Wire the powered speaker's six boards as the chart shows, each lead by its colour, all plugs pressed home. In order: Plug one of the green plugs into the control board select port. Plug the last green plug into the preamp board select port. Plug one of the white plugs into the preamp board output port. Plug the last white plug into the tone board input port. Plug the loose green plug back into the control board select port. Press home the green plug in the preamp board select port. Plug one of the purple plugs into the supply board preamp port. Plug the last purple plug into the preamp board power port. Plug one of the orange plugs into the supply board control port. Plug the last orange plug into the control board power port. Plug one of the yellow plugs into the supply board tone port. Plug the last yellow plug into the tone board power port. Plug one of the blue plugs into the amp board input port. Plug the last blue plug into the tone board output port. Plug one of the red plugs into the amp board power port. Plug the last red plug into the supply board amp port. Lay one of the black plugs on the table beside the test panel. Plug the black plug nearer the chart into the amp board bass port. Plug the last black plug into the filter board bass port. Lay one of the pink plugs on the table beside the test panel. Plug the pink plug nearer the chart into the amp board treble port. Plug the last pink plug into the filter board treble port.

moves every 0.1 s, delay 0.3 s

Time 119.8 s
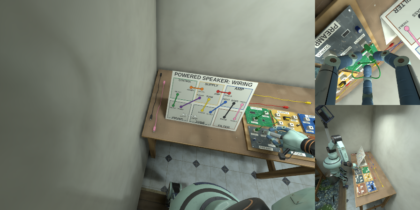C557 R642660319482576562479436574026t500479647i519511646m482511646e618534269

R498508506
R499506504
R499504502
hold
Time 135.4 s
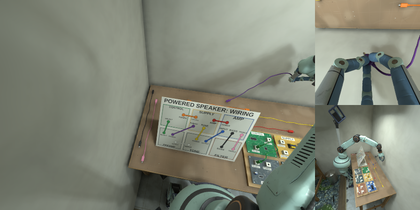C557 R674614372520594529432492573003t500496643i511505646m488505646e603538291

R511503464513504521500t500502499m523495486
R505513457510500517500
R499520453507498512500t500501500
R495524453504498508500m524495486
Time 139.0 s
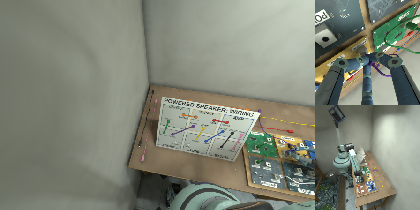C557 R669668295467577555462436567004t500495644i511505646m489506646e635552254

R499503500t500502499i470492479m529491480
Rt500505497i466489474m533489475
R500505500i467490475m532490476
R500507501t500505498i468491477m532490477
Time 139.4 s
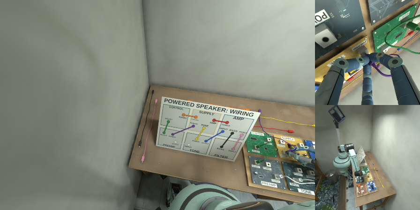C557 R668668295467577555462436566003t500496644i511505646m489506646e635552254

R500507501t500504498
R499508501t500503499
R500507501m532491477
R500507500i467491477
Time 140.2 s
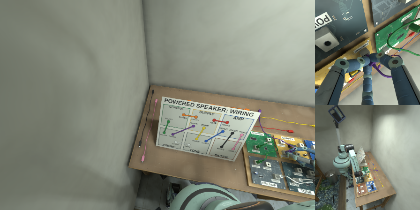C557 R669670294467576556462435566003t500498643i511506646m489507646e636553254

Rt500509494i479488487m521488487
R499502501t500501500i492497497m508497497
R499499501t500496502i500502500m500502500
R499498501t500494502i502503500m498503500
R501497500t500493502i504504500m497504500
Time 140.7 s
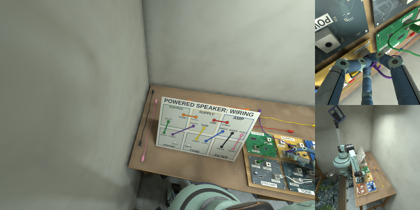C557 R669670294467576555462436566001t500500641i512504646m488505646e636553254

R503492496t500485503i508507500m493507500
R505486492t500486503i508507500m493505500
R507478487499499500500t500489502i503503500m497502500
R510469484498499499500t500495501
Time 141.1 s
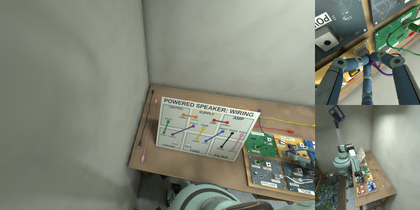C557 R669668294467577555462436567014t500491644i516508646m484509646e635552253

R510460484496500498500i498499500
R509454485494501497500
R507456490492504498500t500499500
R505462496491508500500
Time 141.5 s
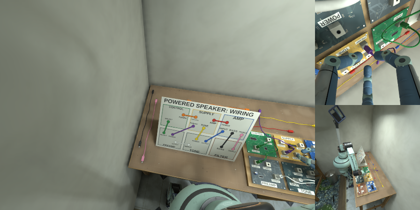C557 R673655287468579553461439568027t500480646i519512646m481511646e631543250

R504472503491514503500
R503482508491520506500
R502494514492527510500
R501502518494531512500
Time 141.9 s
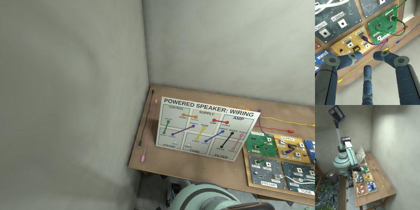C557 R675638285475585546470448580027t500479646i518511646m481511646e623531249

R501507519495533513500
R501507518495534513500
R500507519496534514500
R500505521497534514500
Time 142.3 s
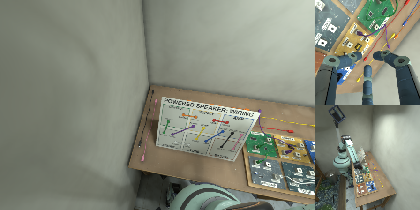C557 R676638292481586547517456588027t500479646i518511646m481511646e620530253

R500505522497534515500
R500505522497534515500
R501505522498534515500
R501504522499533515500
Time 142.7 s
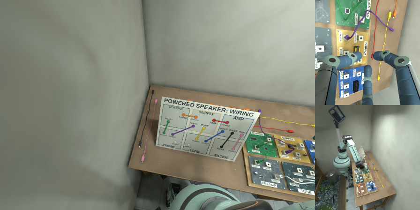C557 R677640301487586550567471568027t500479646i518511646m481511646e620530257

R501504522500533515500
R501505523500534516500
R500505523501533516500
R501504523501533516500
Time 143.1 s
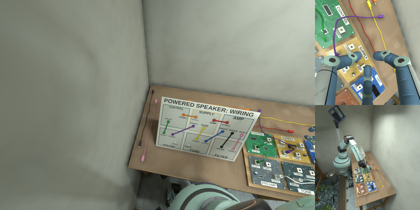C557 R677642311493585553596492525027t500479646i518511646m481511646e619531261

R502504522502533517500
R502504522503533517500
R502505522503533517500
R501506522503533517500
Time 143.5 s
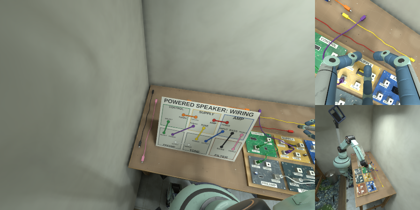C557 R678644321499583555596517476027t500479646i518511646m481511646e618533265

R501507522504532517500
R501508522505532517500
R501510522505532518500
R501513521506531518500
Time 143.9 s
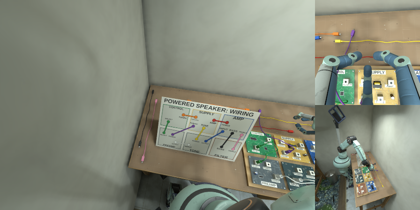C557 R679647331506581558565541436027t500479646i518511646m481511646e618535270

R501517520507530518500
R501520519506528517500
R500523516505523514500
R500526512505518511500
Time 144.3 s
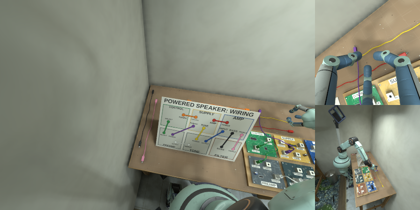C557 R679653341512579561516559421027t500479646i518511646m481511646e619540276

R500526508503512507500
R501524504502506503500
R501517502501502501500
R500511500
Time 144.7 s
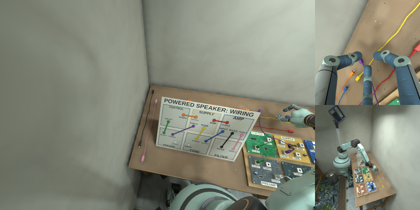C557 R679664346515577562483564425027t500479646i518511646m481511646e621548281

R499505500
R499502500
hold
hold
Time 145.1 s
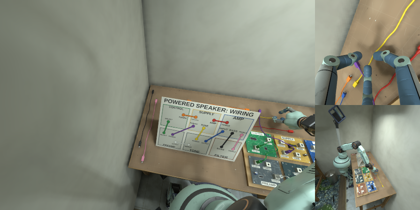C557 R680669347515577562481564426027t500479646i518511646m481511646e623552282

R491499503500503500500
R480498506500505500500
R467501508500508500500
R460505509500510500500
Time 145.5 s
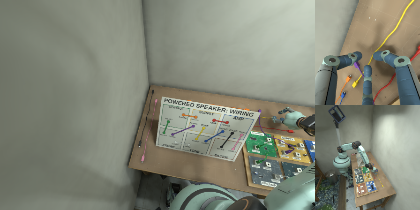C557 R678669347516577562480564426027t500479646i518511646m481511646e622551283

R464509507500509500500
R475509505500506500500
R487506502500503500500
hold
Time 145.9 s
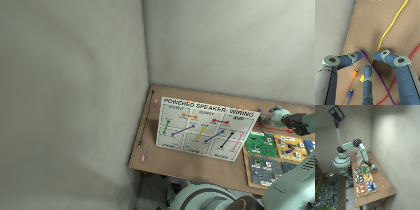C557 R663671350524577560471564429027t500479646i518511646m481511646e614547289

hold
hold
R506504516500502500500
R512509529500503500500
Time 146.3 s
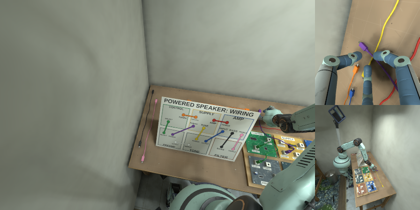C557 R660672351526576559469564430027t500479646i518511646m481511646e612547291

R511513526500502500500
R507513515500502499500
R504510507
R502507503
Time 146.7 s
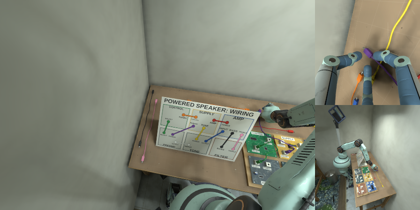C557 R664676360527577558467564431027t500479646i518511646m481511646e613553294

R501504501500500500500
Ri500500501m500500501
hold
hold
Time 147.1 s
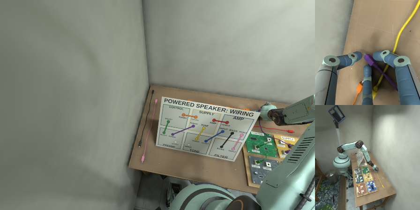C557 R665679362529577558466564431026t500479646i518510646m482510646e613556297

Rt500504501i496499501m504499501
R500502500
Rt500504500i496498500m505499500
R500503499t500506500i495498500m505498500
Rt500506500i495498500m505498500
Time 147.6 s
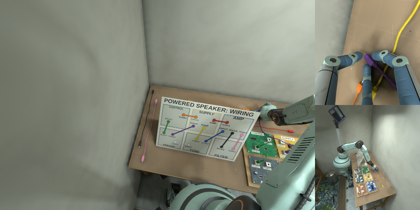C557 R665679362529577558466564431019t500482647i515508647m484508647e613556297

R500502500t500505500i500501500m500501500
Rt500506500
Rt500501499i497501499m503501499
Rt500503498i492498498m508498498
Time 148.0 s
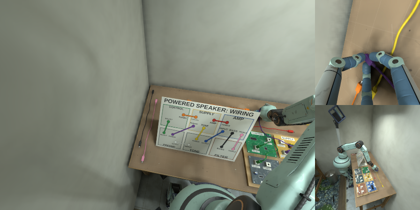C557 R665679362529576558466564431011t500488647i513505647m487505647e613557297

Rt500504497i490496496m510496496
Rt500506497i489496495
Rm510497495
hold
hold
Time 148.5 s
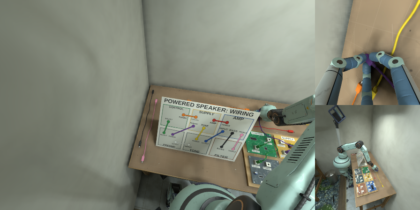C557 R665680362529576558466564431008t500490646i512505647m488505646e613557297

R500497499t500508496i485494492m514495492
R500492498499498500500i484494492m515494492
R501483496497494497500i483493491m517494491
R502473493496490495500t500506497i482493490m518493490
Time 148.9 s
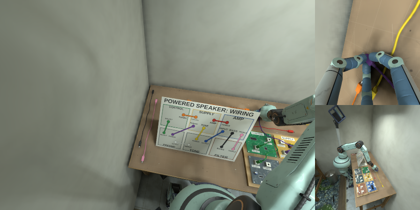C557 R664679361529577558466564431006t500492645i512505646m488505646e613556296

R501463488494483492500t500507496i481493488m519493489
R500455484491477490500i479493487m520493488
R501450482490473488500t500508496i478492487m521492488
R501448481490470487500m522492487
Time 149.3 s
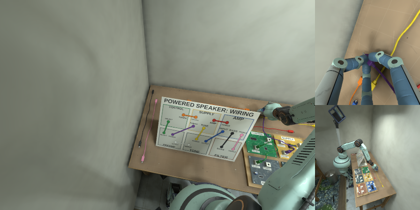C557 R665668358525578557483562423005t500493644i512504646m488504646e611547292

R502447480491467487500i478493487
R501448479491467487500t500507496
R500454479492467487500m522493487
R497462480493466488500
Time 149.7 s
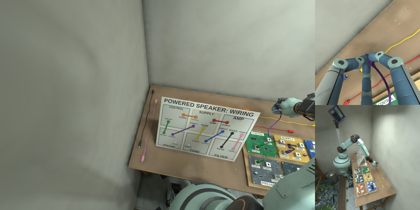C557 R665645350516582556530549419004t500494644i511504646m488504646e607531281

R495471479494465488500t500506497i478494487m522494487
R494479477495465488500i477494487
R493487477497465488500
R492492478498465488500
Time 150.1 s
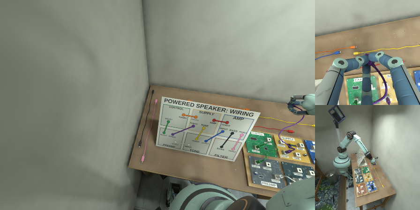C557 R664628341506585552575531442004t500494644i511504646m488504646e602522272

R492494477499464489500i477494487m523495487
R491495477499464489500t500505497
R492495478501465489500
R492494479502465490500i477495486
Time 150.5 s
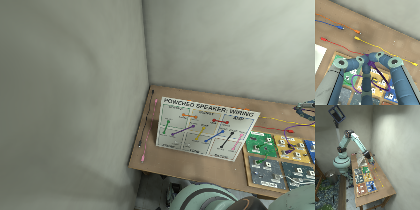C557 R660624331494587550598513488004t500495644i511504646m488504646e601519267

R492494478503465490500t500504498
R491494478504465490500i476495486
R490494478505465490500
R490494478506465491500
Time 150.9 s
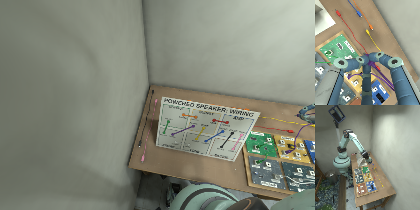C557 R656621321484587546591496541004t500495644i511505646m488504646e601517263

R491494477507465491500t500503499
R492494477508465492500
R492494477509465492500
R492495477510466492500m524496486
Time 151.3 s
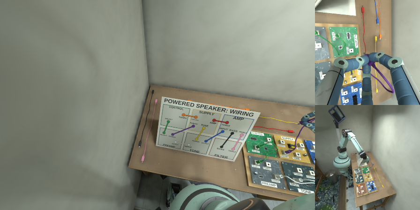C557 R652619311473586543556478580004t500494644i511505646m488504646e601516259

R491494478511466492500
R491494478512465493500t500502499
R491495478513466493500i475495485
R492496477514467494500
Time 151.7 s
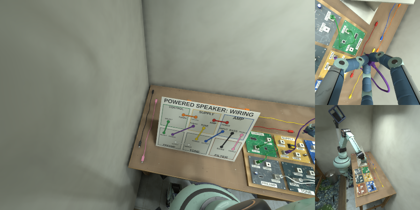C557 R648616301462584539506460592004t500495644i511505646m489505646e602515256

R492497477515467494500
R492499478516468494500t500501499
R492506480515472495500m525496486
R493515482512478497500
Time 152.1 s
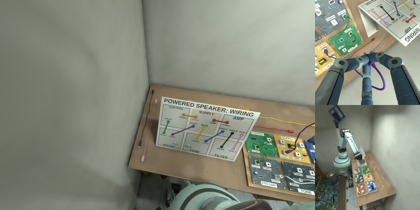C557 R644614290452580535459444572004t500494644i511505646m488505646e603515253

R495526487508484498500t500501500
R496536491506490498500
R498544496503495499500
R501548499
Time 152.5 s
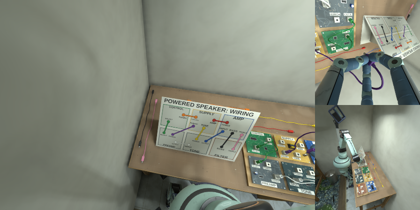C557 R640620283445577532435436542004t500494644i511504646m489505646e608518252

R501548501
R501546501
R500543501
R500541500
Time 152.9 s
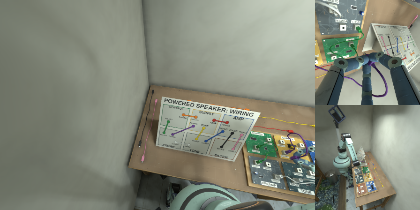C557 R640640282443576531433435537004t500494644i511504646m489505646e618528254

R501534500
R501526501
R500518501
R499511500
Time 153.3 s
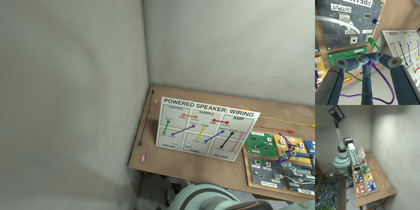C557 R640658282443576531433435537004t500494644i511504646m489505646e627538256

hold
hold
R500500500
hold
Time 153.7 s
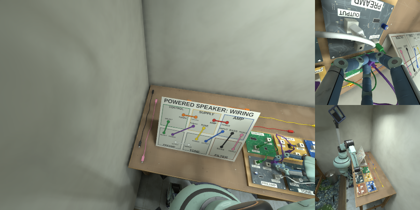C557 R640663282444577531433436537004t500494644i511504646m489505646e629542256

R499501500m525496485
R499504498498501497500
R499507497496501494500
R499507498
R500506499
R501506500499500500500
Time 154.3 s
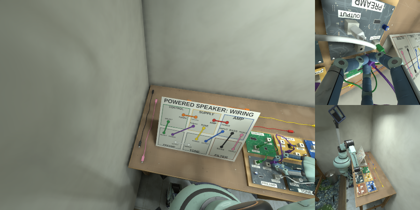C557 R640665282446579530432439539004t500494644i511504646m489505646e628541257

R501505500
R500504499
R499504499
hold
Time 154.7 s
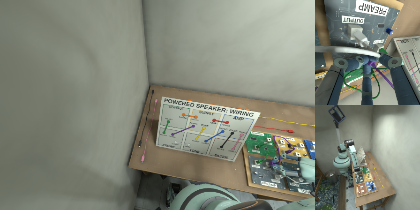C557 R640667281448581529430441541004t500494644i511505646m489505646e629542257

hold
hold
Rt500505497i467490475m532489476
R500503500t500506497i465490474m533489475
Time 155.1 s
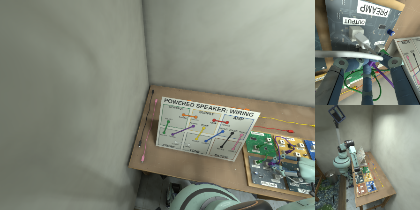C557 R640668281448581529430441541004t500495644i511505646m489506646e629542257

R500504500t500506497i467491476m532490478
R499506500
R499507500
R499507500t500504498m532490477
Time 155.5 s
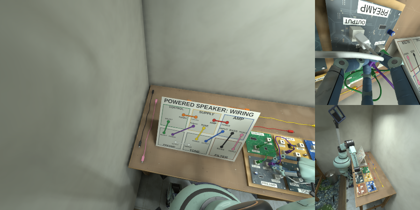C557 R640668281448581529430441541003t500496644i511504646m489505645e629543257

R499506500i467492476
R499506500
R499506500t500503498
R499506500t500502499i467491476
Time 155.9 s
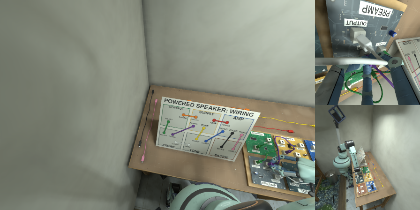C557 R640669281448581529430441541003t500496643i511505646m489506646e630544257

hold
Rt500513491i473485481m527485481
R499505500t500510493i479488486m521488486
R499503500t500503498i492496496m508496496
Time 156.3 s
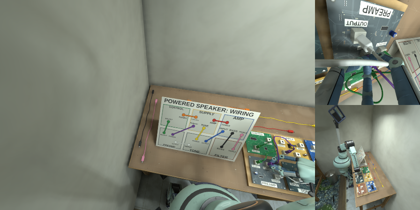C557 R640670281448581529430441541003t500497643i511506646m489506646e630544257

R499499500t500497501i500502500m500501500
R500497499t500495502i502503500m498503500
R501496498t500493501i504504500m497503500
R504491497t500485503i508506500m493506500
R508485495i506505501m493506500
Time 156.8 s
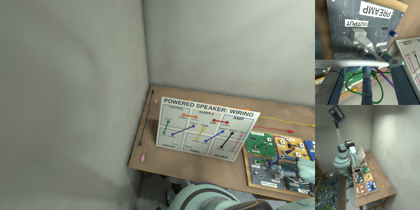C557 R640669281448581529430441541005t500497642i512505646m486506646e629543257

R514476493500500499500t500490502i503503500m496503500
R517468492499500498500i500501500m501500500
R517458491498500497500t500498501
R515451492497500496500
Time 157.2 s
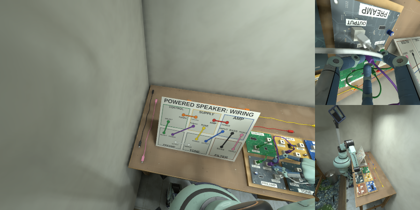C557 R643664279449581529430441541025t500482645i519511646m480512646e628540255

R511447497495499495500
R507448503492497496500t500499500
R503455514487495499500
R500464525483492502500
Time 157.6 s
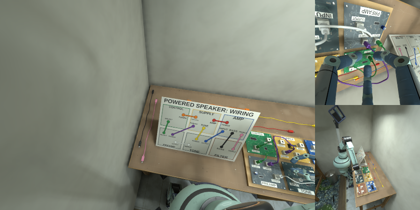C557 R650645276453585526427447543026t500479647i518511646m482511646e618527252

R496475538481490503500
R492484549480489502500
R489491556484489497500
R487495560489490492500
